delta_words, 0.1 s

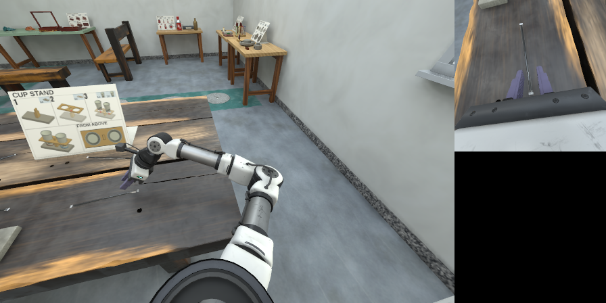R -381 503 367, -71 66 -22, -30 -1 95, 27. Base. Camera 558, 0 68 73, 100 0 0

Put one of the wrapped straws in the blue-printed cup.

R left 11 down 17 near 10 cw 1 B500500500
